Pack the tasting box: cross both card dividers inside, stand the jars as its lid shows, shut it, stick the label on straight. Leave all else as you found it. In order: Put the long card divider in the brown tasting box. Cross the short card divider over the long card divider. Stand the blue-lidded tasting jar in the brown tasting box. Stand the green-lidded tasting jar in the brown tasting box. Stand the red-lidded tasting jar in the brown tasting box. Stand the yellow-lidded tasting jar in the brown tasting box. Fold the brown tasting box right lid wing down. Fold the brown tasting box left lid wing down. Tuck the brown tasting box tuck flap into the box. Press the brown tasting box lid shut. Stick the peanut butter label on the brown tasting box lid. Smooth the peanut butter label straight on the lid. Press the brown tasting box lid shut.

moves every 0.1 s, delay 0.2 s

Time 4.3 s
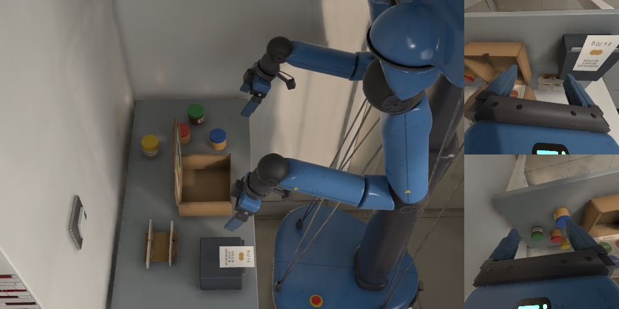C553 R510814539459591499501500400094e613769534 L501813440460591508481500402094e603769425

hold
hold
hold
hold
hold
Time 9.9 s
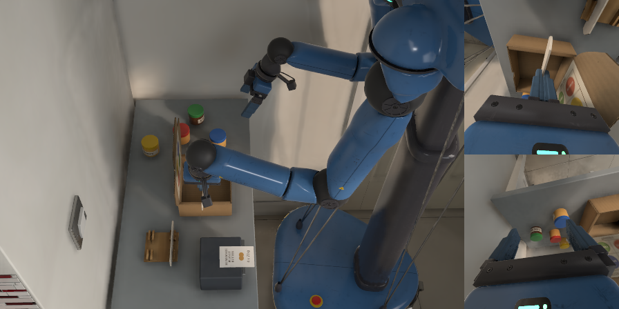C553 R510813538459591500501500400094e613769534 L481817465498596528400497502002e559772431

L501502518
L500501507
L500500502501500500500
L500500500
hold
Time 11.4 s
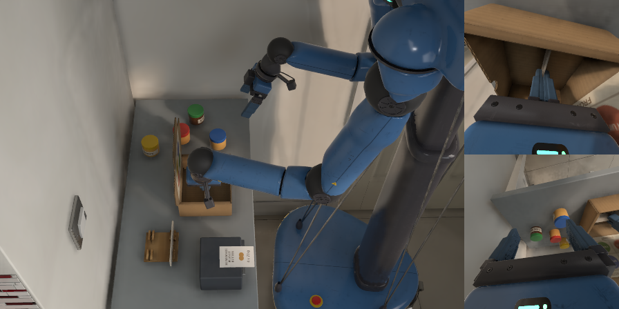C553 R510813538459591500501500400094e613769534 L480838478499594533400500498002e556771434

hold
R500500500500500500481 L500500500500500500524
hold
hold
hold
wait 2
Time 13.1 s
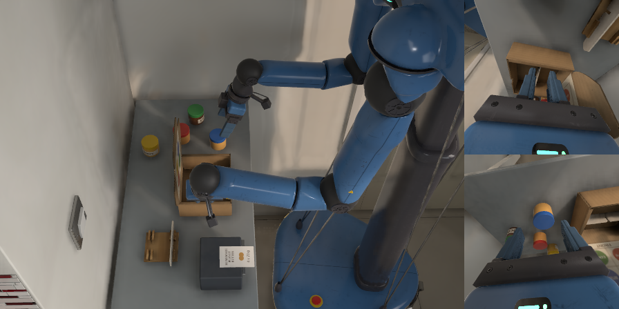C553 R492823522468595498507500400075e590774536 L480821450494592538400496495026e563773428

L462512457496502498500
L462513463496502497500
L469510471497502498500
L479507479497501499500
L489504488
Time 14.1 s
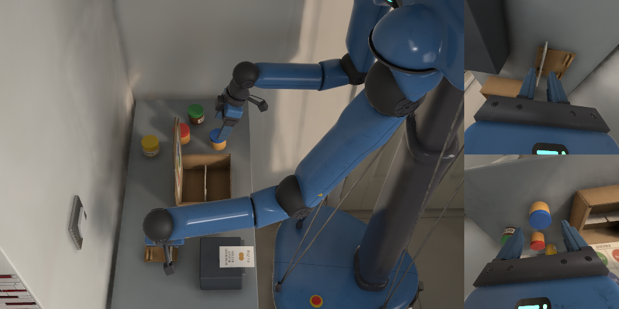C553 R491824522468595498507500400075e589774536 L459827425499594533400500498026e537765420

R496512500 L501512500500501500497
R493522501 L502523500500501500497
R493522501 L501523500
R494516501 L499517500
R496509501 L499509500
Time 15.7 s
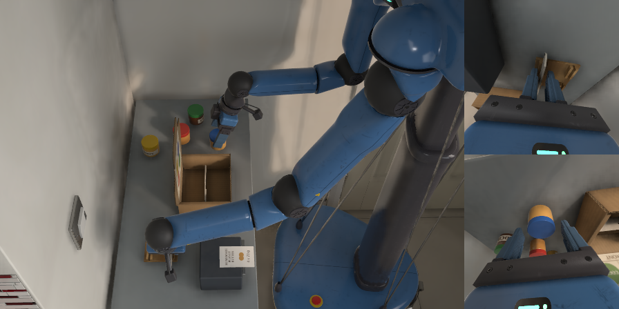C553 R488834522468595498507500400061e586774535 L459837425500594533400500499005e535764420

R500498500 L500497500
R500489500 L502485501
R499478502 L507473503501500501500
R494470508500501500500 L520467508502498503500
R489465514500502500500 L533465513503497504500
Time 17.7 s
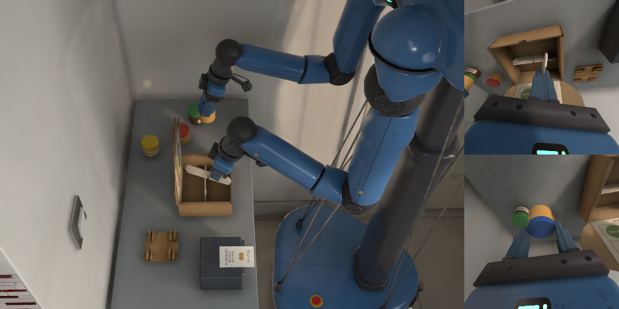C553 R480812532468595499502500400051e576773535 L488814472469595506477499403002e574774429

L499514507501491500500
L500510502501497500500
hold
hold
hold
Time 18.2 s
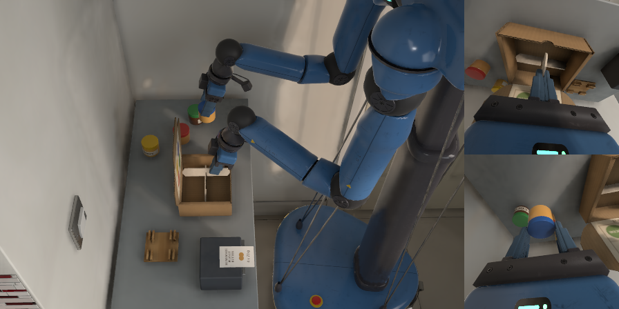C553 R480812532468595499502500400051e577773535 L487820478467595500501500400002e571774432

L498511499
L496523499
L497526500
L499523500
L500520500
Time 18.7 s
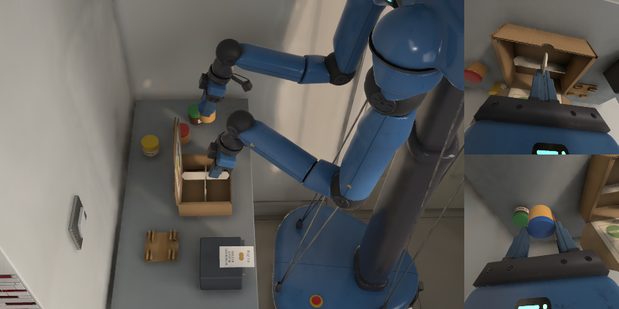C553 R480812533468595499502500400051e577773535 L486827478467595500501500400002e571773432

L501518500
L501515500
L500512500
L500507500
hold
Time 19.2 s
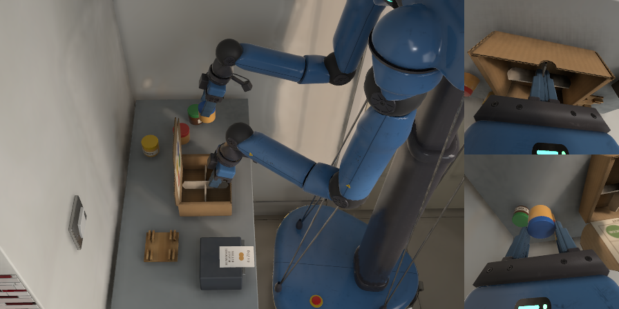C553 R480812532468595499502500400051e577773535 L486837478467595500501500400002e570773432

hold
L501500500500500500540
L501500500500500500540
L500500500500500500540
L500500499500500500540
L500500500500500500540
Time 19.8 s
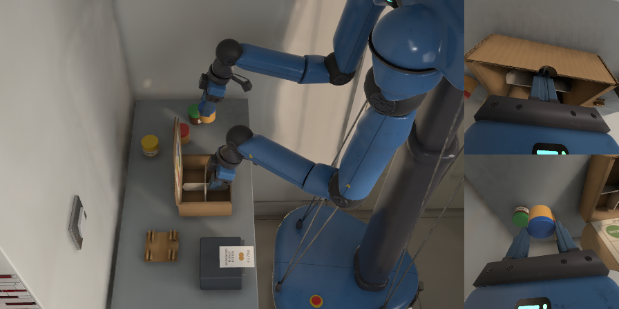C553 R480812532468595499502500400051e577773535 L486838478467594500501500400016e570773432

L500500500500500500529
hold
hold
R500499498 L500497500
R497499486 L500486500
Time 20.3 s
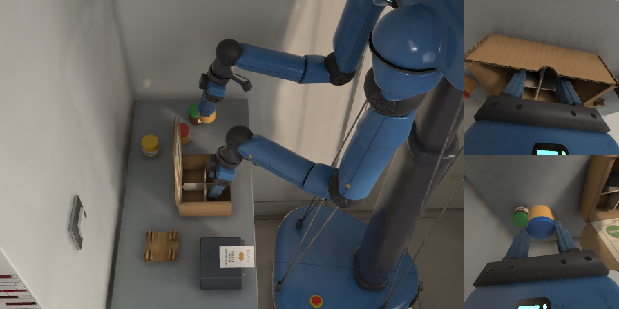C553 R480812532468595499502500400051e577773535 L486838478467594500501500400059e570773432

R494499472 L501474498
R492498458 L501467487500503500500
R489498448 L500466473499507500500
R488500442 L500471459499511500500
R488501441 L501477449499514500500
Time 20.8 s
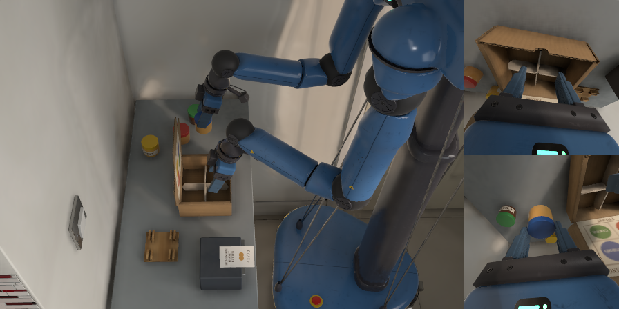C553 R476812515468595500502500400051e571772532 L486825472467594501496500400059e573774429

R490502447 L501482444500515500500
R491502455 L500485444500515500500
R493501468 L501489443499514501500
R496500480 L501492444500513501500
R498500491500500500500 L502496450500512501500
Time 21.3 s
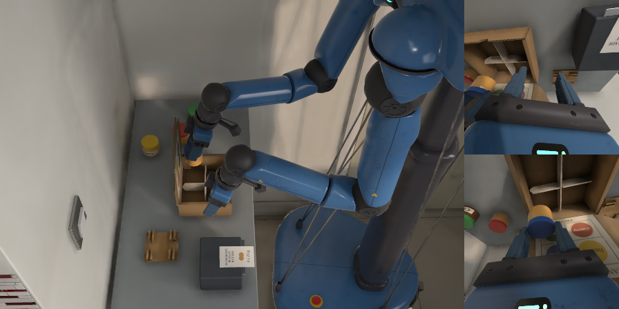C553 R470813489468595500502500400051e560769523 L486815442468594510469500405059e583773427

L501498458500510501500
R500499500 L501500470500506500500
L500500481499504500500
L500500490499502500500
hold
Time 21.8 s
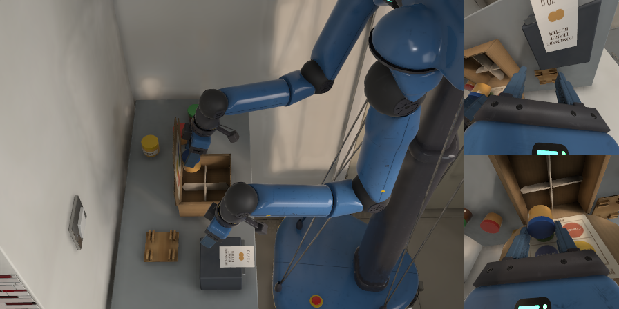C553 R470814486468595500502500400051e559769522 L487814422470594516454500411059e582774429

hold
hold
hold
R501514500
R501529501
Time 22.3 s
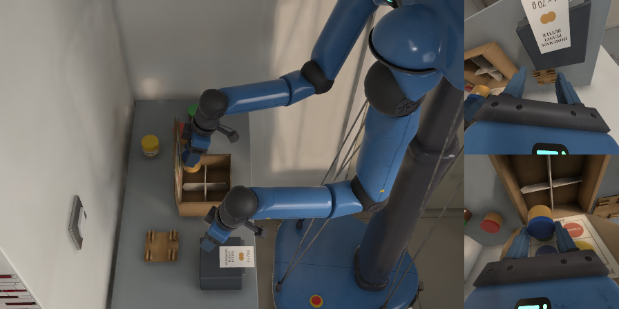C553 R470814486468595500502500400051e559769522 L487814421470594516454500411059e582774429

R501536501
R500535501
R501527500
R501517500
R501508500
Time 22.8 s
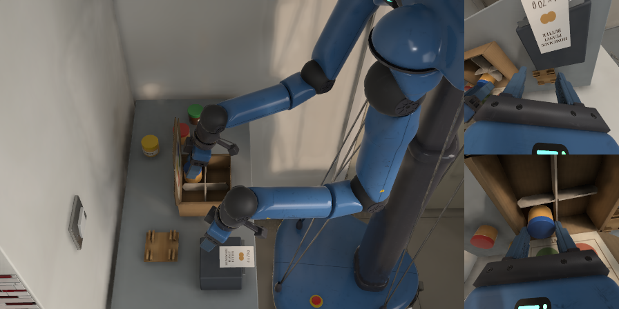C553 R470831486468595500502500400051e560769522 L487814421470594516454500411059e582774429

hold
R500500500
hold
R500500500500500500510
R500500500500500500508
hold
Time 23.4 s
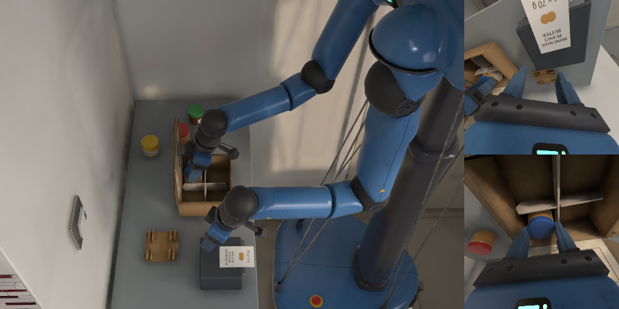C553 R470833486468595500502500400051e560769522 L487814421470594516454500411059e582774429

hold
R500498500
R500487500
R500475503
R501474519500501500500
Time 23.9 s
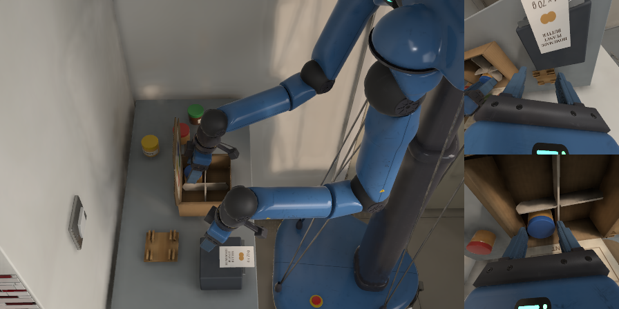C553 R470831486468595500502500400059e560769522 L487814421470594516454500411059e582774429

R502480536500501501500
R503489550500502501500
R503497557500502501500
R503501559500502501500
R503502559500502501500
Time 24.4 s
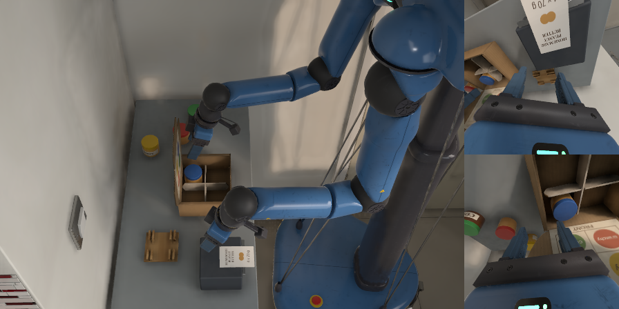C553 R471822504467594500500500400059e565771528 L487814421470594516454500411059e582774429

R503502559501503501500
R503503557
R503503552501502500500
R502503544500502500500
R501502531500502500500
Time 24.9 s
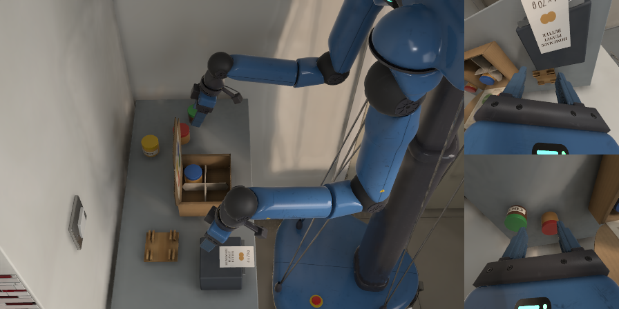C553 R473823538466594501496500400059e572773536 L487814421470594516454500411059e582774429

R501501520
R501500510
hold
hold
hold
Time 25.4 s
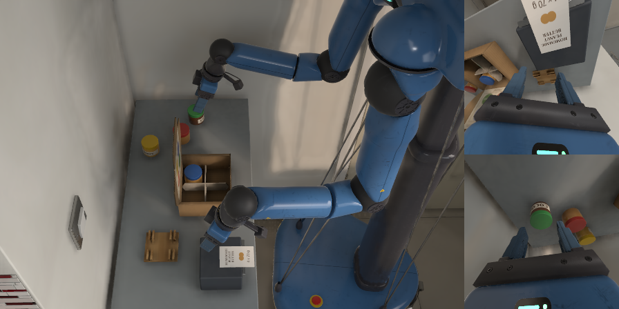C553 R473824548466594502494500400059e572773537 L487814421470594516454500411059e582774429

hold
R495512500500500500516
R492522501
R492522501
R494516501
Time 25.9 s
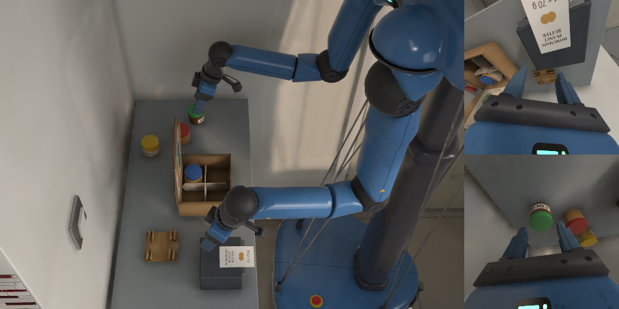C553 R471829549466594502494500400059e571772537 L487814421470594516454500411059e582774429

R497508500
hold
hold
R500500500
hold
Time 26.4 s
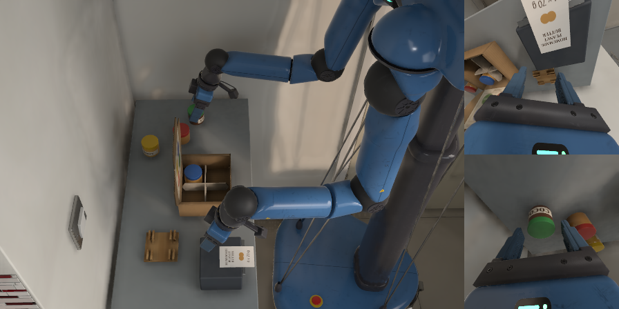C553 R470833549466594502494500400075e569772537 L487814421470594516454500411059e582774429

hold
hold
R500499500500500500468
hold
hold
hold
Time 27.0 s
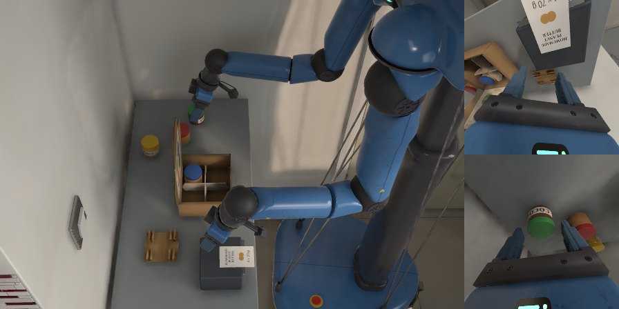C553 R470834549466594502494500400075e569772538 L487814421470594516454500411059e582774429

hold
hold
R501493499
R501480497
R504472486
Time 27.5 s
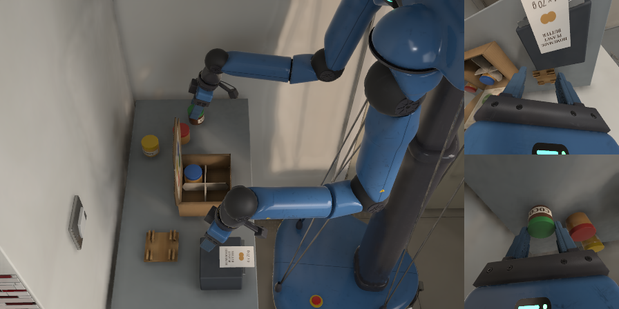C553 R470833549466594502494500400051e569772537 L487814421470594516454500411059e582774429

R510470468500499499500
R515473454
R517477448500498500500
R518480445500498500500
R518483444500498499500
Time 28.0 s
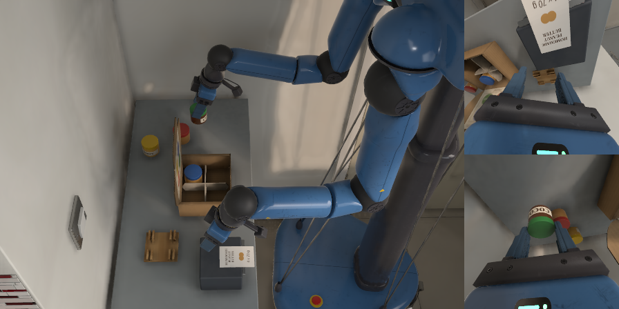C553 R474819533467594502495500400051e574773535 L487814421470594516454500411059e582774429

R517486443500498499500
R516491442499497500500
R515497445499497500500
R513502450499498500500
R510504460500498501500
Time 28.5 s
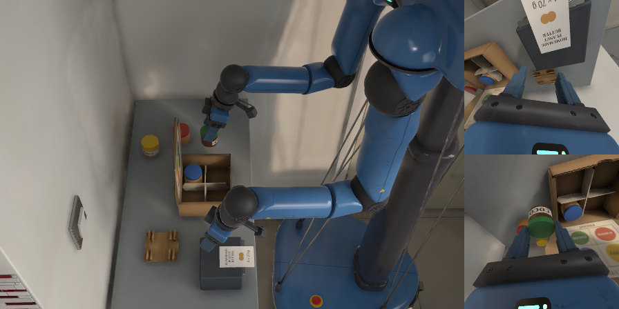C553 R484812502467594501499501400051e576773531 L487814421470594516454500411059e582774429

R507504473
R503503485499499500500
R501501495
hold
hold
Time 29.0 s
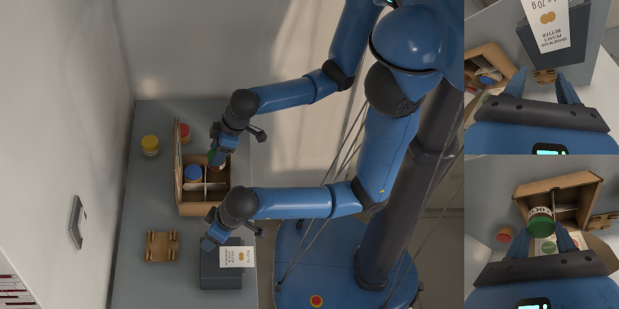C553 R488814487466594500502501400051e575773528 L487814421470594516454500411059e582774429

hold
R500513499
R500528499
R500536500
R501536501
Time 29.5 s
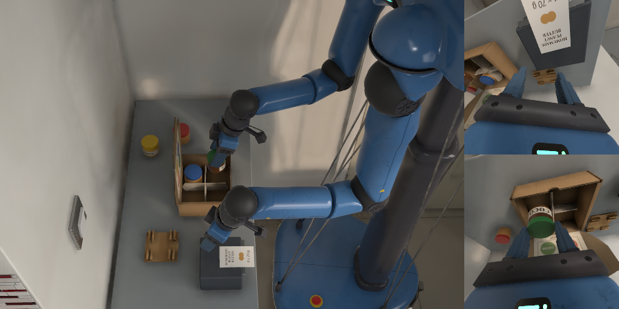C553 R488818486466594500502500400051e575773529 L487814421470594516454500411059e582774429

R501527501
R501517500
R500508500
hold
hold
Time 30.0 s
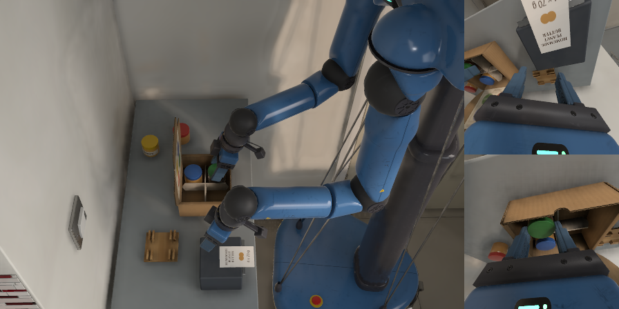C553 R488833487466594500502500400051e575773529 L487814421470594516454500411059e582774429

hold
R501501500500500500510
R501501500500500500508
hold
hold
hold
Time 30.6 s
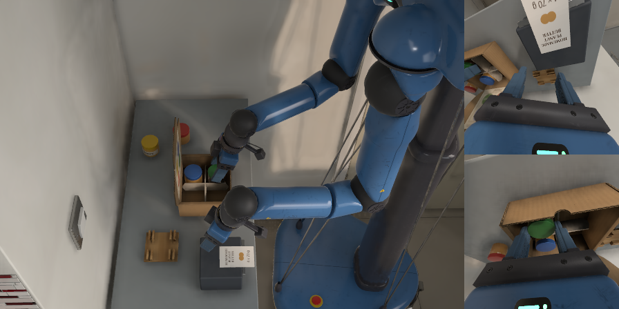C553 R488833487466594499502500400051e576773529 L487814421470594516454500411059e582774429

R500500500
R500492500
R500480500
R495474509
R487476524500499500500
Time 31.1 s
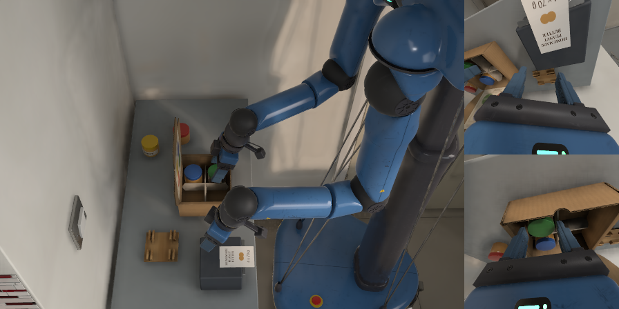C553 R488829487466594499502500400059e576773529 L487814421470594516454500411059e582774429

R479483538500498500500
R474493546
R470499550501499500500
R470501551501499500500
R471502547
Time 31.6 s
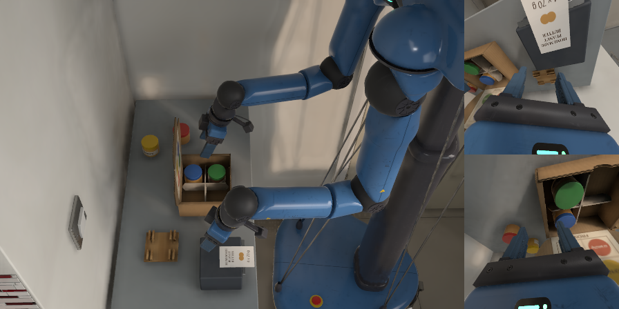C553 R478822504466594498504500400059e574773531 L487814421470594516454500411059e582774429

R473504540500500501500
R478504530500501501500
R485503520500502501500
R492502511
R497501504
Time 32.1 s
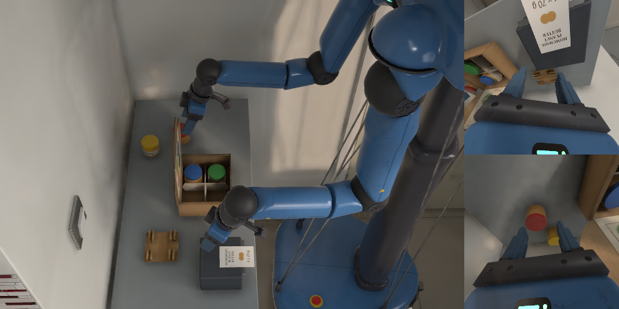C553 R463824527466594498504499400059e563771534 L487814421470594516454500411059e582774429

hold
hold
hold
hold
R496511501500500500516
R492521501
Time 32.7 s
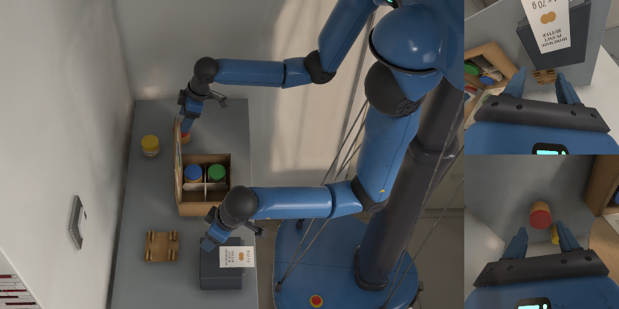C553 R462824528465594499503500400059e563771534 L487814421470594516454500411059e582774429

R492522501
R493516500
R497509500
hold
hold
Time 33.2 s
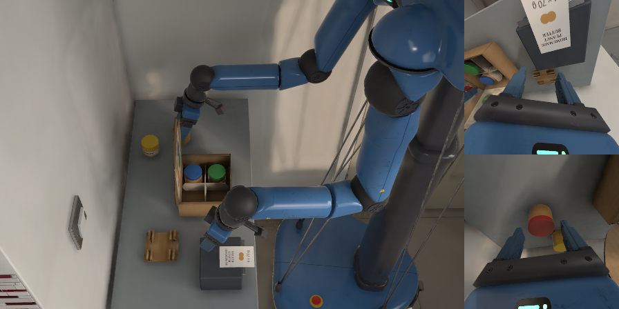C553 R459833528465594499503500400075e559770534 L487814421470594516454500411059e582774429

hold
hold
hold
R500500500500500500468
hold
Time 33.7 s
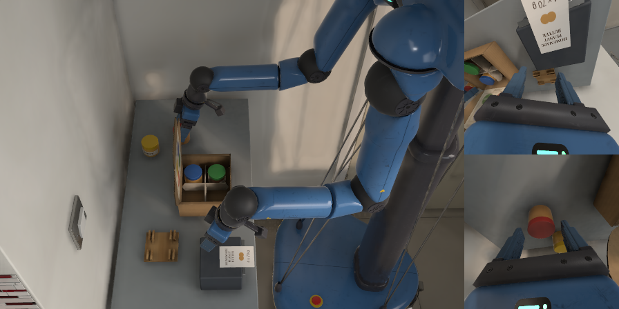C553 R459834528465594499503500400075e559770534 L487814421470594516454500411059e582774429

hold
hold
hold
hold
R501492499
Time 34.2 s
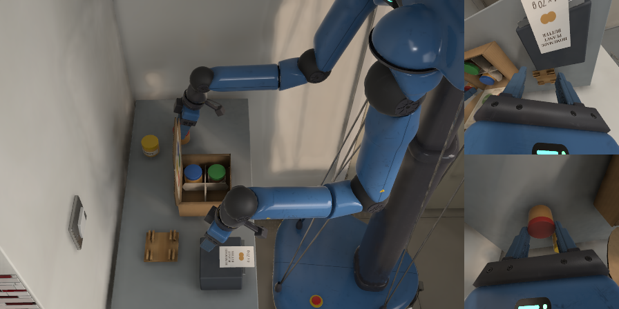C553 R459834528465594499503500400051e559770534 L487814421470594516454500411059e582774429

R503478498
R512467490
R528465478500499500500
R538468468501498500500
R542473461
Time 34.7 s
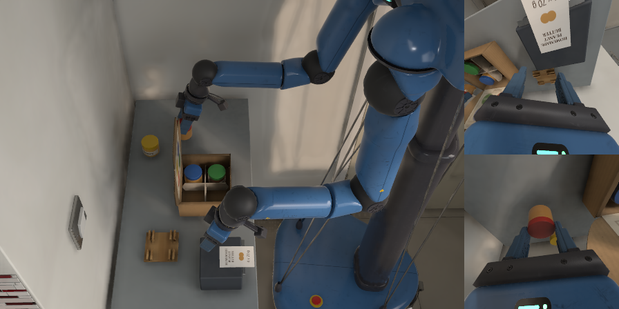C553 R465822523465594498504500400051e565771533 L487814421470594516454500411059e582774429

R538480454500499499500
R530487447499500499500
R522494442 L499500500
R516501438500501500500
R512503439500502500500
